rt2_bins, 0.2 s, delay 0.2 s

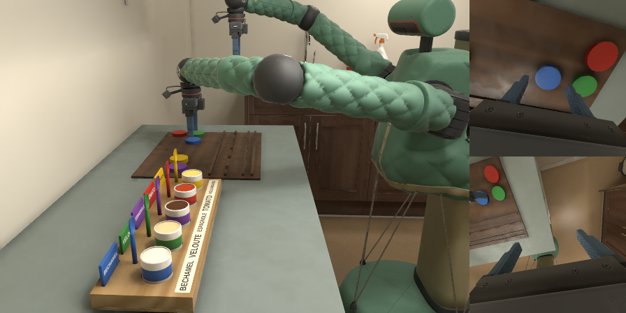R 703 -233 294, 0 0 -100, 0 -100 0, 110. L 844 44 52, 0 0 -100, 0 -100 0, 74. Base. Camera 595 1368 429, 7 -94 -34, -100 -7 -1

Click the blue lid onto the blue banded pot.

0 128 128 128 128 128 128 0 128 128 128 128 128 128 85 128 128 128
